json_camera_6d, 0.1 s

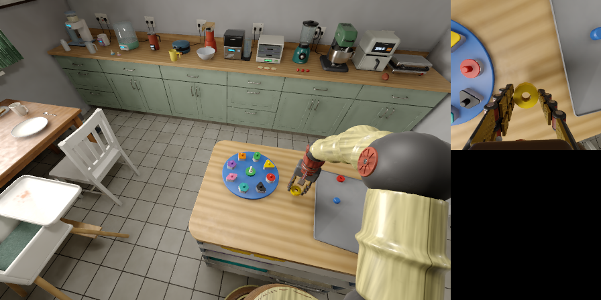R 344 186 888, 1 66 75, 83 41 -37, 46. Base. Camera 916, 0 -66 -75
{"arm": {"position": [0.344, 0.186, 0.888], "rotation": [0.550, -0.631, 0.547, 0.835, 0.410, -0.368], "gripper": 0.046}, "base": [0.000, 0.000, 0.000]}

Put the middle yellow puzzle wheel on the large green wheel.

{"arm": {"position": [0.298, 0.158, 0.914], "rotation": [0.513, -0.650, 0.560, 0.858, 0.389, -0.335], "gripper": 0.039}, "base": [0.000, 0.000, 0.000]}
